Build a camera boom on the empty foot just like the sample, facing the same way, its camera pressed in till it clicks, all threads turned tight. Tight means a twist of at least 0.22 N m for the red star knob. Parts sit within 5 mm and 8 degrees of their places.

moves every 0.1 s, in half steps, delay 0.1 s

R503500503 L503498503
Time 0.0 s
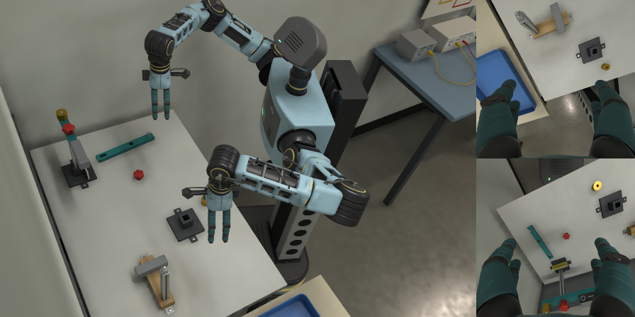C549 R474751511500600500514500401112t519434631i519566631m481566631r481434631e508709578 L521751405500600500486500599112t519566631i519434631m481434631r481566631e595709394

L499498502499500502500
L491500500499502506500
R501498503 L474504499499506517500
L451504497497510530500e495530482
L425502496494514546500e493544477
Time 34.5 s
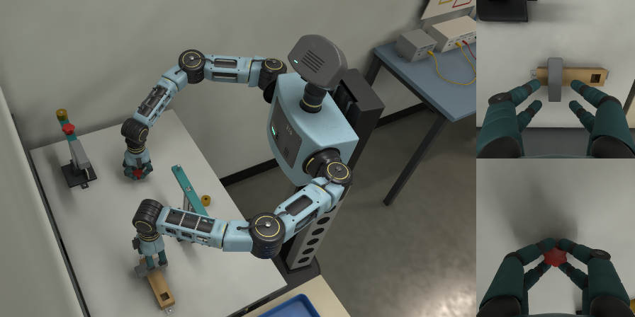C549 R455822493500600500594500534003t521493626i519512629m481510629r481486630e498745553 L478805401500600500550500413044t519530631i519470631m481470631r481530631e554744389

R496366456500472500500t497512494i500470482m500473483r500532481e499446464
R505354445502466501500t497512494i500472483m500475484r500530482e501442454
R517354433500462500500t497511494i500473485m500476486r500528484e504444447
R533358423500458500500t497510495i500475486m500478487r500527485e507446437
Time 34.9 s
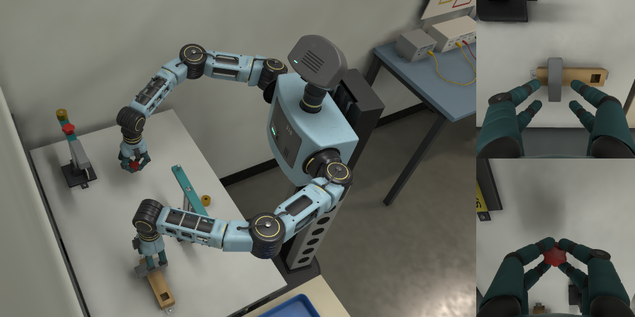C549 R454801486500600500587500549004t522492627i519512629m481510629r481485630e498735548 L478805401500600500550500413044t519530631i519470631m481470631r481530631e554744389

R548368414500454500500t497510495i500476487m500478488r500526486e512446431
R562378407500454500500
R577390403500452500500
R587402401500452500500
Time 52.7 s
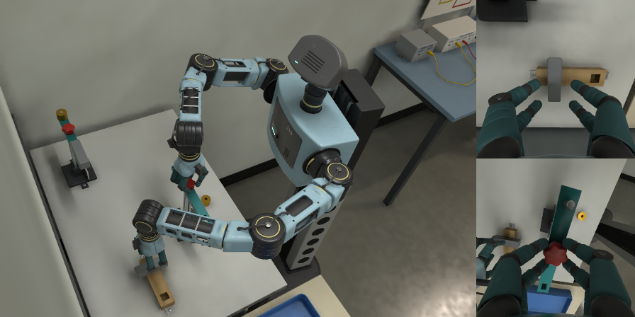C549 R502771446503600502572496569015t519484630i519515630m481516630r481484631e505725521 L478805401500600500550500413044t519530631i519470631m481470631r481530631e554744389

R501500503499548502500t500520490i500471483m500469482r500531482
R503500503501594503500i500472483r500530482e502490501
R503500503503630503500i500472483m500470482r500531482
R503502503505646502500t498520489i500468479m500466478r500534478e506484496
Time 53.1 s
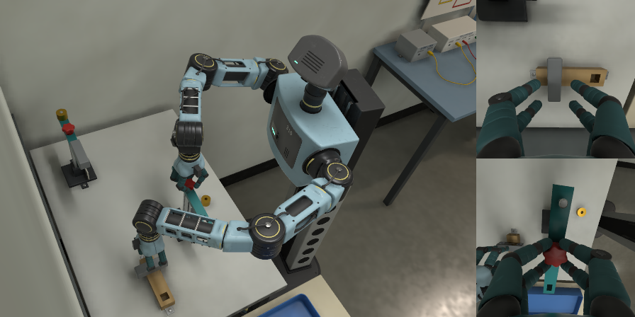C549 R502771446503600501590497543009t520488628i519513629m481515630r481485630e505724522 L478805401500600500550500413044t519530631i519470631m481470631r481530631e554744389

R501502503505652502500t498522487i500465475m500463474r500538473
R501502503505654502500t498524485i500462471m500460470r500540469e508482497
R501500503505654502500m500461471r500540470
R500500504505654502500m500461471
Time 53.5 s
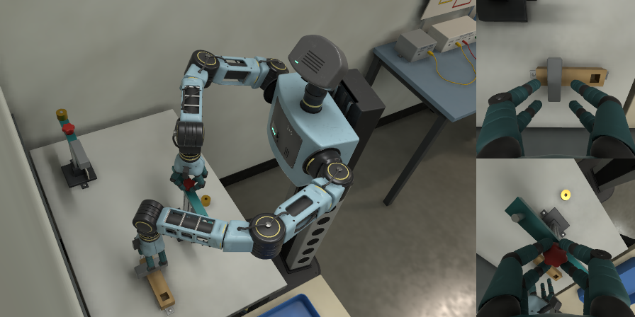C549 R502771446502600501596498471008t520489628i519512629m481514629r481486629e506722522 L478805401500600500550500413044t519530631i519470631m481470631r481530631e553744389

R502500505506654501500e509482495
R502500505506654501500
R503500503506652501500
R503500503506652501500e512480492
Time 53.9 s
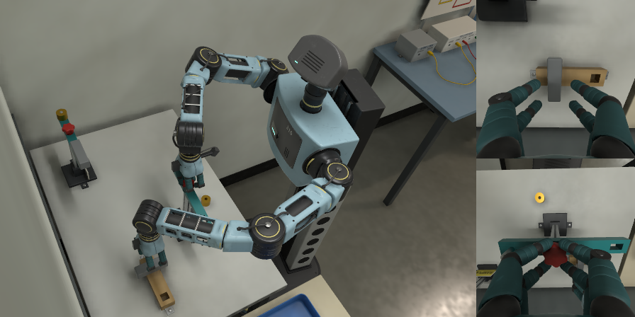C549 R501772446502600502528501404007t520489628i519512629m481514629r481486629e507718521 L478805401500600500550500413044t519530631i519470631m481470631r481530631e553744389

R503500503506654501500
R503500503504654500500
R503500503504654500500e513480495
R503500503504654502500t498525485i500462471m500461471r500541469
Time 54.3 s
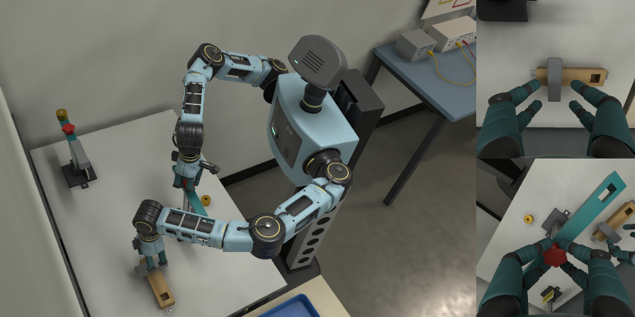C549 R501772446502600502454503411007t520489628i519512629m481514629r481486630e509715521 L478805401500600500550500413044t519530631i519470631m481470631r481530631e553744389

R503500503504654500500
R503500503504652502500e514478493
R503500503504652500500
R503500503504654502500e519476493
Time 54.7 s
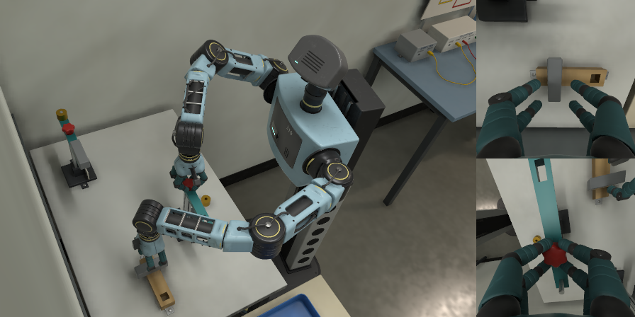C549 R501772446503600502401503488007t520489628i519511628m481514629r481485630e512710520 L478805401500600500550500413044t519530631i519470631m481470631r481530631e553744389

R503500503504654502500
R503500503504654502500e522474490
R503500503504654502500
R503500503504646502500t498524485i500464472r500541469
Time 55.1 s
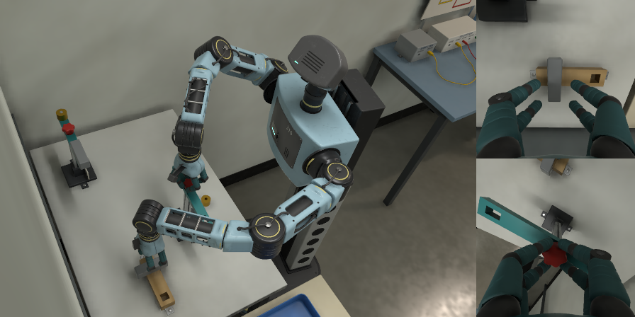C549 R501772446503600502427501569006t520489628i519511628m481514629r481485630e515705520 L478805401500600500550500413044t519530631i519470631m481470631r481530631e553744389

R501500503504604502500
R501500503503558499500
hold
Rt498519489i500468478m500466477r500536475
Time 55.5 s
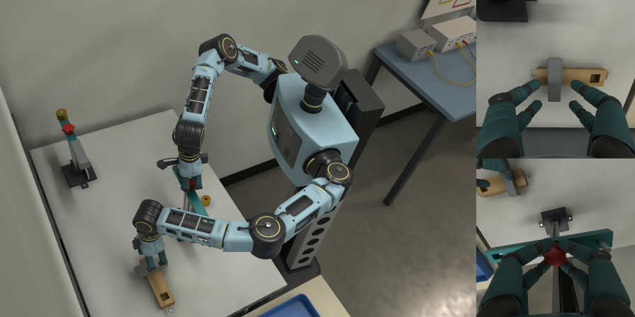C549 R501772446503600502475499597006t520489628i519511628m481514629r481485630e517704519 L478805401500600500550500413044t519530631i519470631m481470631r481530631e553744389

Rt498515492i500474484m500471483r500531481
hold
Rt499513494i500477487m500474486r500528484
R504498502500498500500t499501499i500492496m500489495r500513494
R504496502500496500500t499487503i500510502m500508501r500493500
R504496502500494500500t498482503i500517503m500515502r500486501
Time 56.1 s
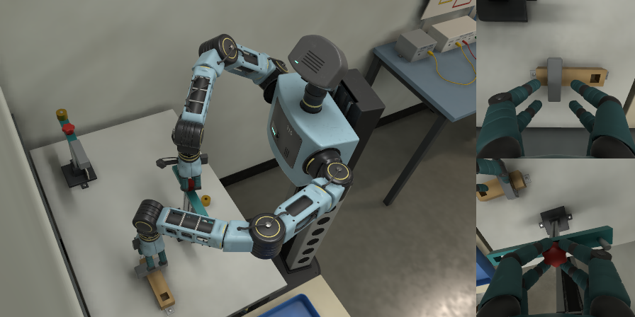C549 R502772446503600502476499597010t520487628i519513628m481515629r481484630e517704519 L478805401500600500550500413044t519530631i519470631m481470631r481530631e553744389

R501496503498470499500t499482503i500519503m500517502r500486501e498504499
R501498503496426498500t499489501m500511501
R500498504495384498500t499497500i500505500m500504500r500496500
R500498504495360496500t500501500e476528504
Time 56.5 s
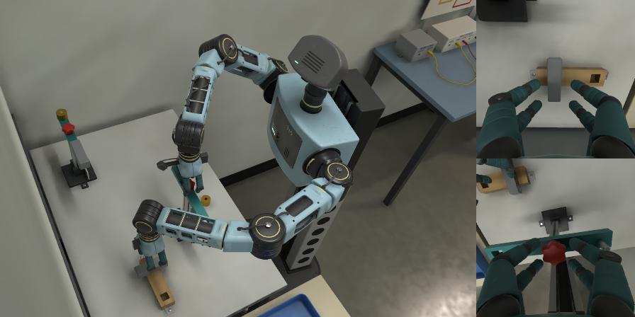C549 R502771446503600502461500592044t519469631i519529631m481529631r481471631e517704519 L478805401500600500550500413044t519530631i519470631m481470631r481530631e553744389

R501498503495352498500t500502500i500499500r500501500
R501498503495350498500
R503500503495348498500e482528501
R501500503496348498500
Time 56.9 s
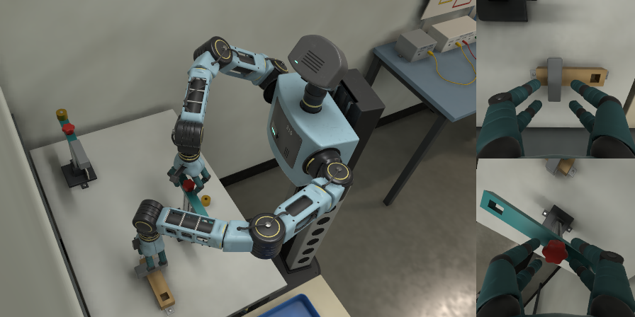C549 R502771446504600502403503524044t519470631i519530631m481530631r481470631e512710520 L478805401500600500550500413044t519530631i519470631m481470631r481530631e553744389

R501500503495348498500
R501500503495348498500e483528499
R501500503495348496500
R503498503496348498500e487524499
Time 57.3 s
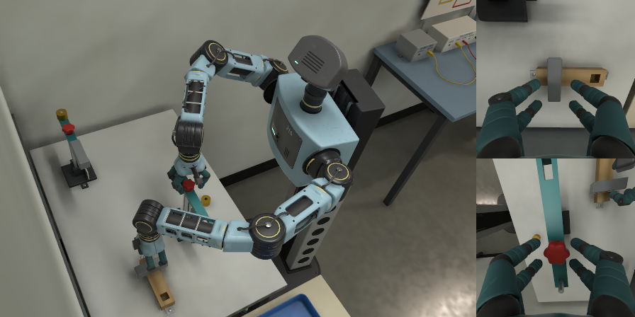C549 R502771446503600502419504442044t519470631i519530631m481530631r481471631e510714521 L478805401500600500550500413044t519530631i519470631m481470631r481530631e554744389

R503498503496348498500
R503500503495348498500e489522499
R501500503495348496500
R501500503495348496500
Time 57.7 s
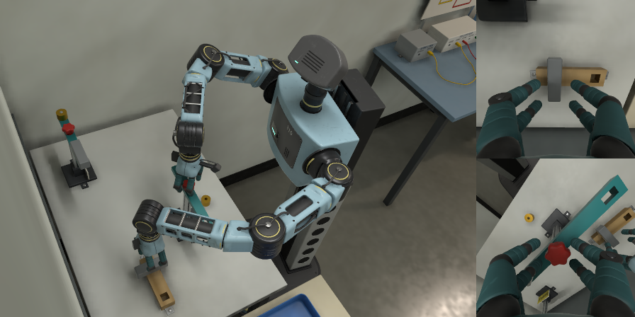C549 R502771446503600502492502400044t519470631i519530631m481530631r481471631e508718521 L478805401500600500550500413044t519530631i519470631m481470631r481530631e554744389

R501498503495348498500e493520497
R501500503496348498500
R501500503496346498500
R503500503495346498500e493520497
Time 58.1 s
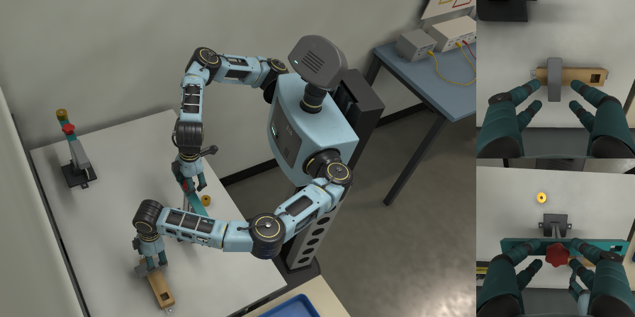C549 R501771446503600502563500422044t519470631i519530631m481530631r481471631e507720521 L478805401500600500550500413044t519530631i519470631m481470631r481530631e553744389

R503500503495348498500
R503500503495348498500e496514500
R501498503495348498500
R501498503495348498500
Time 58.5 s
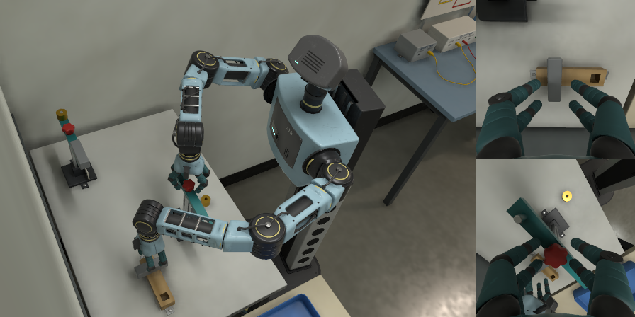C549 R502771446503600501600497498044t519470631i519530631m481530631r481471631e505723521 L478805401500600500550500413044t519530631i519470631m481470631r481530631e554744389

R501498503496374498500
R501498503498420499500e500506496
hold
hold
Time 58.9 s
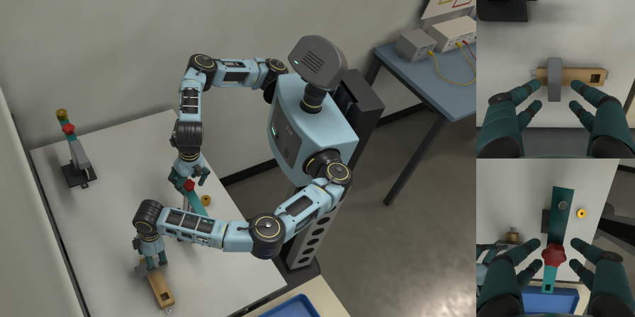C549 R501771446503600502574496567044t519470631i519530631m481530631r481471631e505726521 L478805401500600500550500413044t519530631i519470631m481470631r481530631e554744389

hold
R503500503
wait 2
Rt500506500i500494500m500494500r500506500
Rt500512500i500488500m500488500r500512500
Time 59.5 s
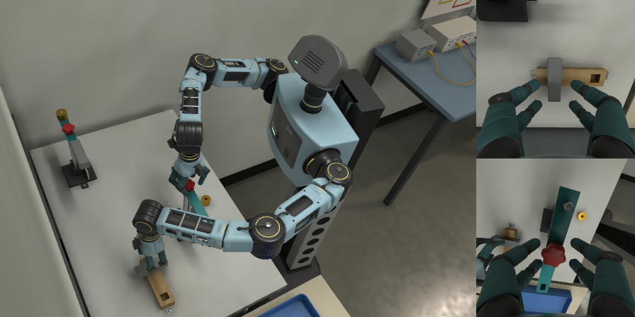C549 R502771446503600502572496569043t519470631i519530631m481530631r481471631e505725521 L478805401500600500550500413044t519530631i519470631m481470631r481530631e553744389

Rt500512500i500488500r500512500
Rm500492500
Rt500509497i500486496m500487496r500514496
Rt500518491i500472485m500472486r500528485
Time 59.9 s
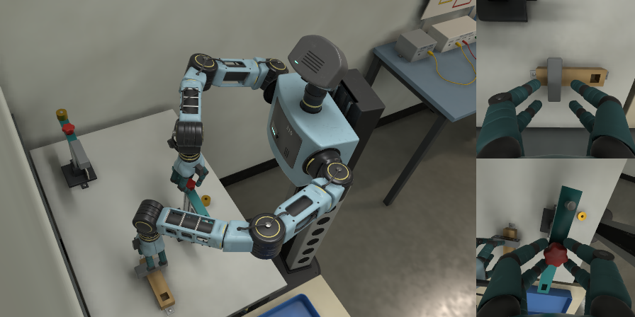C549 R502771446503600502572496569019t519483631i519518631m481519631r481482631e505725521 L478805401500600500550500413044t519530631i519470631m481470631r481530631e554744389

R501498503500506500500t500520489i500469482m500468482r500531482
R501498503499548502500t500518491i500473484m500471484r500529483
R503498503501594503500t499517492i500472483m500470483r500530482
R503500503503630503500i500471482m500469482r500531481e504486502
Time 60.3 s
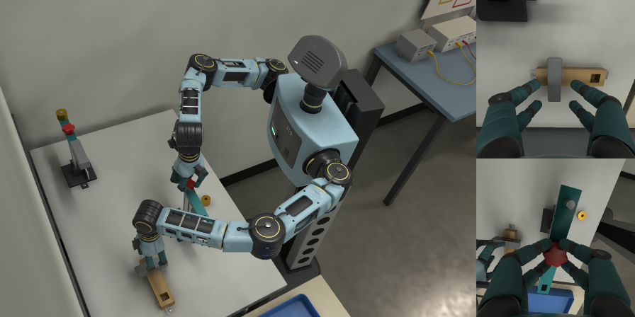C549 R501772446503600502577496564009t520488628i519513629m481515630r481485630e505726521 L478805401500600500550500413044t519530631i519470631m481470631r481530631e554744389

R501500503505646502500t499520489i500467478m500465478r500535477
R501500503505652502500t499522487i500464474m500462474r500538473
R501500503505654502500t499525484i500461469m500459469r500541468e507484494
R501500503505654502500
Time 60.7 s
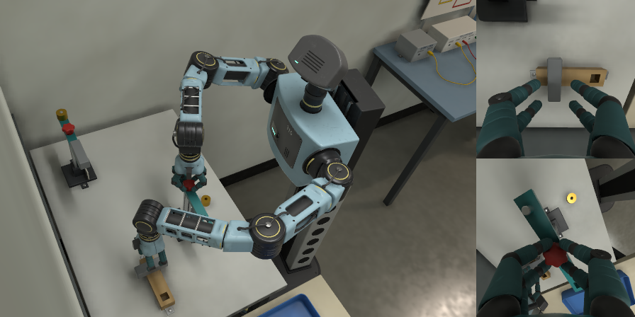C549 R502772446503600501600497492008t520489628i519513629m481515629r481486630e505723522 L478805401500600500550500413044t519530631i519470631m481470631r481530631e554744389

R503500503505654502500e509480495
R502500505506654501500t498523486m500460470
R502500505506654501500e511478494
R503500503506652501500
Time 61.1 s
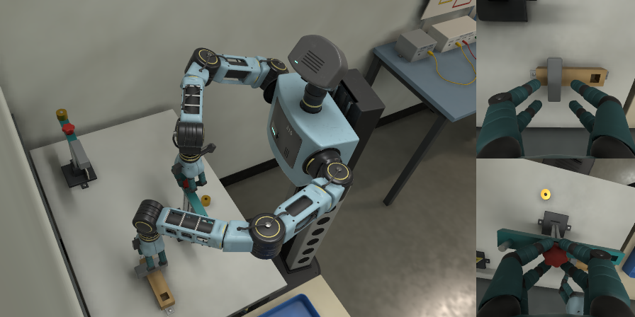C549 R501772446502600501549500413006t520490627i519512629m481514629r481486629e507719522 L478805401500600500550500413044t519530631i519470631m481470631r481530631e553744389

R503500503506652501500
R503500503506654501500e511482494
R503500503504654500500
R503500503504654500500
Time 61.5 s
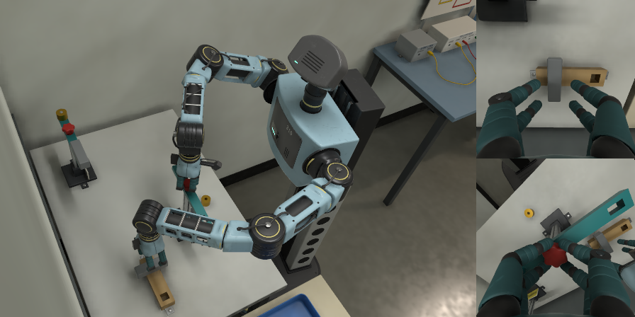C549 R501772446502600502465503406006t520490628i519512629m481514629r481486629e509716521 L478805401500600500550500413044t519530631i519470631m481470631r481530631e554744389

R503500503504654500500e513480495
R503500503504654500500
R503500503504654502500
R503500503504652502500e516478494
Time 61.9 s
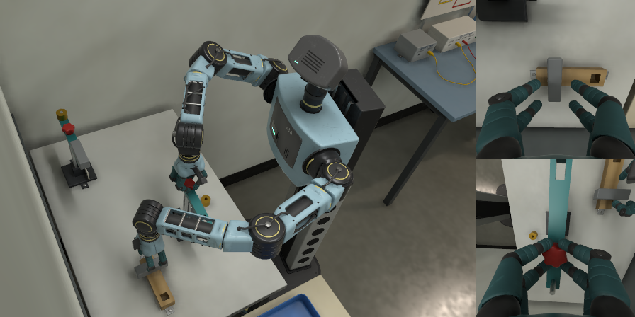C549 R501772446503600502410503457006t520490627i519511628m481514628r481485630e510713521 L478805401500600500550500413044t519530631i519470631m481470631r481530631e553744389

R503500503504652502500
R503500503504652502500e519474493
R503500503504654502500
R503500503504654502500e522474490
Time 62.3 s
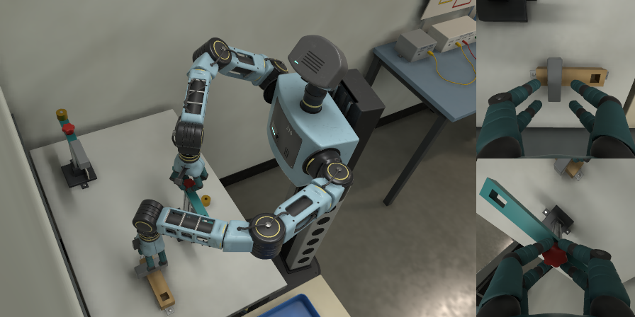C549 R501772446503600502414502551005t520490627i519511628m481514629r481485630e514707520 L478805401500600500550500413044t519530631i519470631m481470631r481530631e553744389

R503500503504646502500
R501498503502606501500
hold
R502498501501522498500
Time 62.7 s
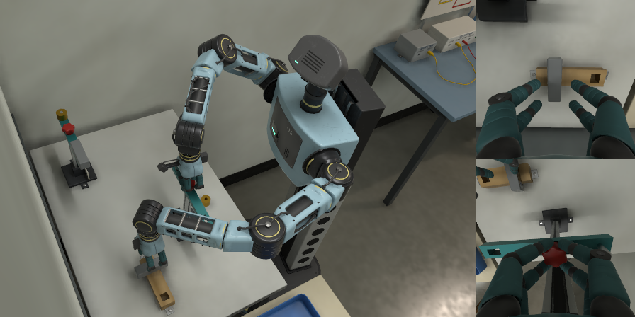C549 R501772446503600501470500596005t520490627i519511628m481514629r481485630e517704519 L478805401500600500550500413044t519530631i519470631m481470631r481530631e553744389

Rt498519490i500468479m500466478r500536476
Rt498514493i500473484m500471484r500531482
R503500503
R503498503t499512494i500476486m500474486r500528484
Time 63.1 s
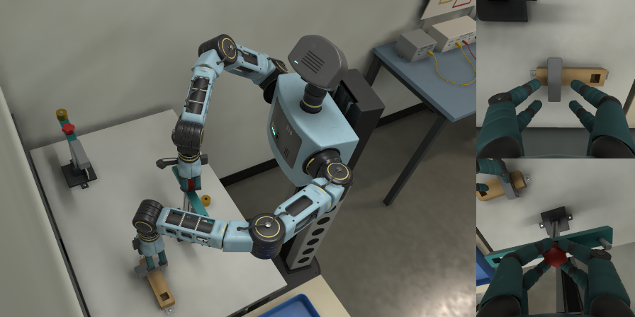C549 R501772446503600502476499597006t520490627i519512628m481514629r481485630e517704519 L478805401500600500550500413044t519530631i519470631m481470631r481530631e553744389

Rt499500500i500492496m500489495r500513494
R503496503500498500500t499486503i500511502m500508501r500493500
R501496503500496500500t499482504i500517503m500515502r500487501
R503496503498468499500t499481503i500520503m500517502r500486501
R501498503496424498500t499490501m500511501e487516500
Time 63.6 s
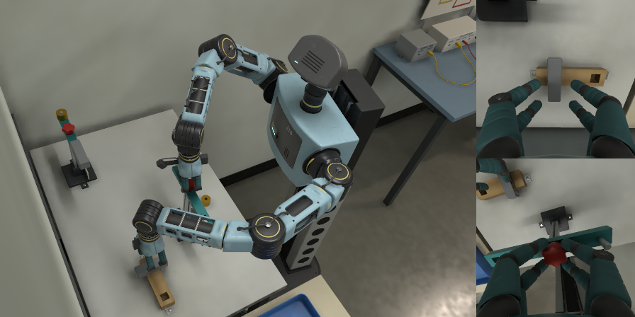C549 R502772446503600502474499597025t520478630i519519630m481520630r481479630e517704519 L478805401500600500550500413044t519530631i519470631m481470631r481530631e553744389

R501498503496384498500t499498500i500505500m500504500r500496500
R501498503496360498500e479526502
R501498503495352496500i500498500m500499500
R501500503495350496500e479530503
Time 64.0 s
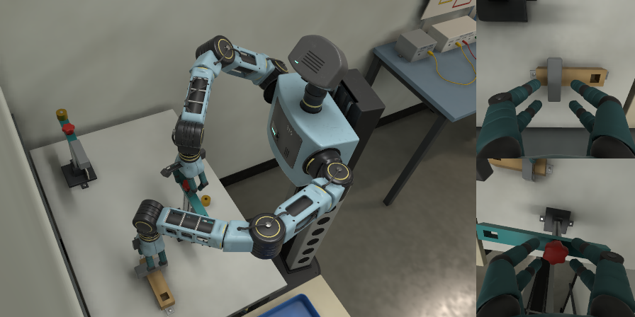C549 R502771446503600502422501562045t519470631i519531631m481530631r481470631e514708520 L478805401500600500550500413044t519530631i519470631m481470631r481530631e553744389

R501500503495348498500i500499500
R501500503495348498500e484528501
R503498503495348498500
R501498503495348498500e487526500
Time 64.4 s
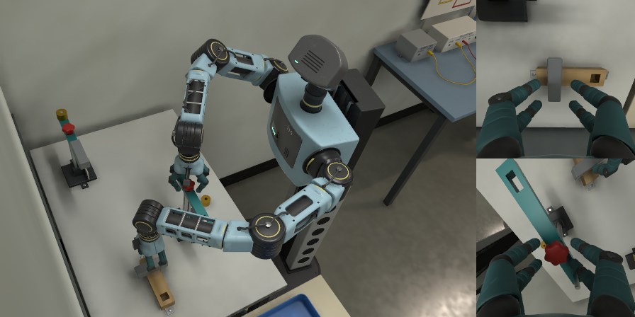C549 R502771446503600502402504481044t519470631i519530631m481529631r481470631e510712521 L478805401500600500550500413044t519530631i519470631m481470631r481530631e553744389

R501500503495348498500
R501500503495348498500
R503500503496348498500e489524499
R503500503496348498500
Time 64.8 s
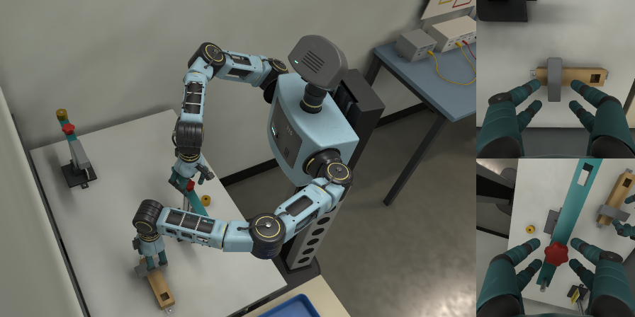C549 R502771446503600502451503413044t519470631i519530631m481529631r481470631e508717521 L478805401500600500550500413044t519530631i519470631m481470631r481530631e554744389

R503500503496348498500e492520498
R501498503497348497500
R501498503495348496500e493520501
R501498503495348496500
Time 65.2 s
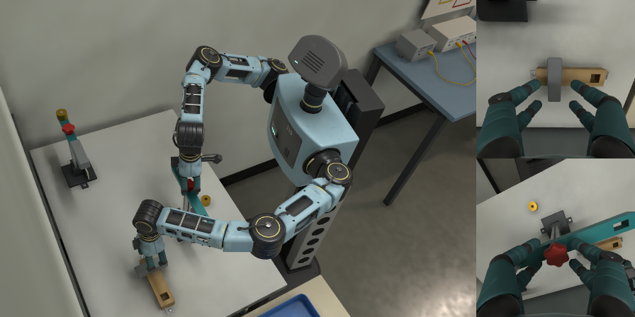C549 R502771446503600502535501406044t519470631i519530631m481529631r481470631e507720521 L478805401500600500550500413044t519530631i519470631m481470631r481530631e554744389

R501500503495348498500
R503500503495348498500e494520499
R503500503495348498500
R501500503495346498500
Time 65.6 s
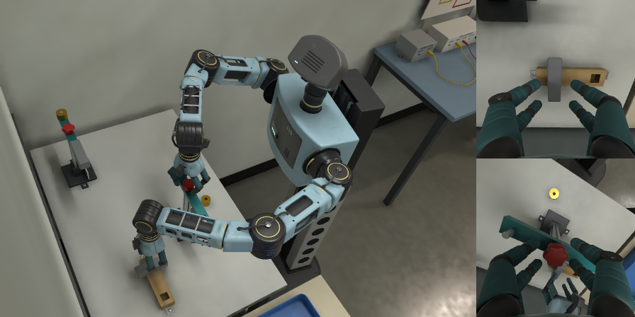C549 R502771446503600502594498466044t519470631i519530631m481529631r481470631e505723521 L478805401500600500550500413044t519530631i519470631m481470631r481530631e554744389

R501498503495346498500e496516494
R501500503494348499500
R503498503496374500500
R503500503497420501500
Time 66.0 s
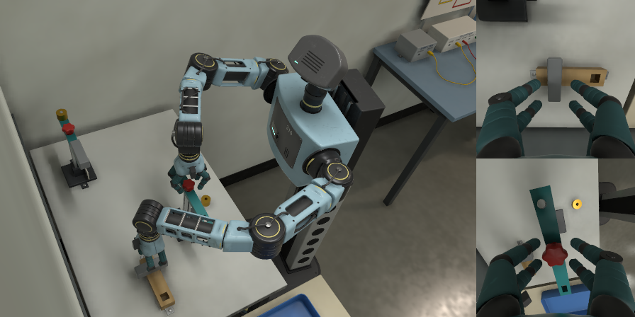C549 R502771446504600501587496549044t519470631i519530631m481529631r481470631e505726521 L478805401500600500550500413044t519530631i519470631m481470631r481530631e554744389

hold
hold
hold
hold
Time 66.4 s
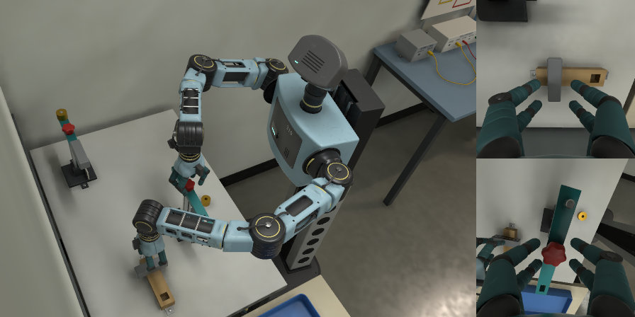C549 R502772446503600501572497569044t519470631i519530631m481529631r481470631e505726521 L478805401500600500550500413044t519530631i519470631m481470631r481530631e554744389

Rt500506500i500494500m500494500r500506500
Rt500512500i500488500m500488500r500512500
Rt500512500i500488500m500488500r500512500
Rt500506500
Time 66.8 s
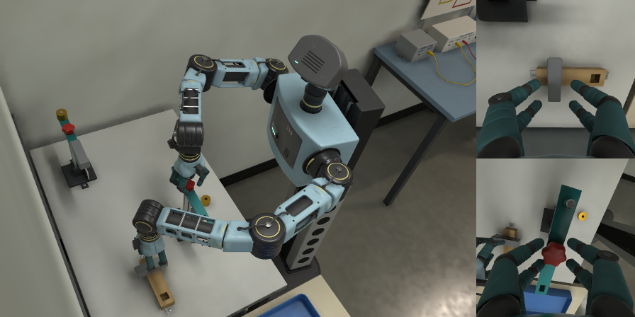C549 R502772446503600501572497569024t519480631i519521631m481520631r481479631e505726521 L478805401500600500550500413044t519530631i519470631m481470631r481530631e553744389

Rt500511496i500484494m500485495r500516495
Rt500522489i500468483m500469483r500531483
R501498503500508500500t500524488i500467480m500466480r500533480
R501498503500548500500t500521490i500470483m500468482r500531482e502492501
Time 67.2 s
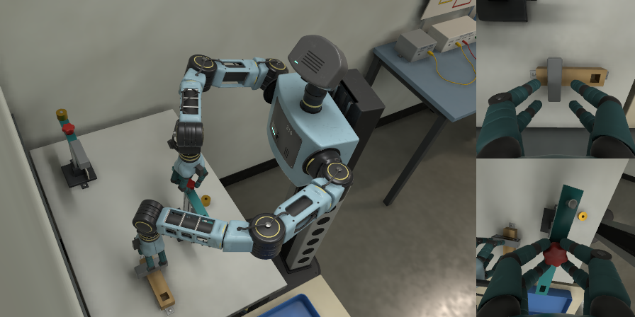C549 R502772446503600501573497569010t520487629i519513629m481515630r481485630e505727521 L478805401500600500550500413044t519530631i519470631m481470631r481530631e554744389

R501498503502594501500i500471482m500469482
R502500505503628503500t499517491
R500500504503644503500t498519489i500468479m500467479r500533479e504484502
R500500504503650503500t498521488i500466477m500464476r500536476
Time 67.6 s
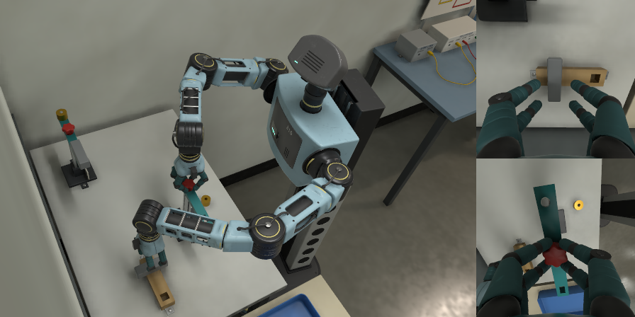C549 R502772446503600501597497525009t520488629i519513629m481515630r481485630e505725522 L478805401500600500550500413044t519530631i519470631m481470631r481530631e554744389

R500500504504652502500t498523486i500463473m500462473r500538473e506480501
R501500503502652501500
R501500503502652501500
R501500503502654501500e508482497
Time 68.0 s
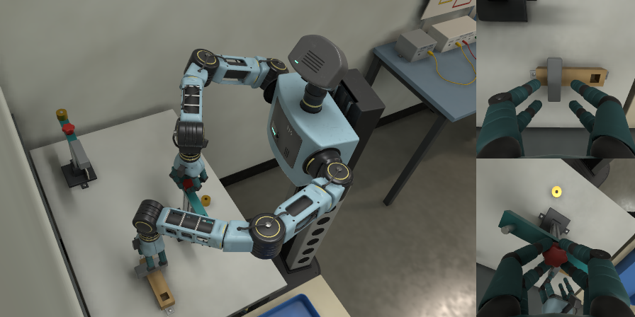C549 R501772446502600500582499443008t520488628i519512629m481514629r481486629e505722522 L478805401500600500550500413044t519530631i519470631m481470631r481530631e553744389

R500500504502654501500
R500500504502652501500
R500500504502652501500e511478496
R501500503502652501500
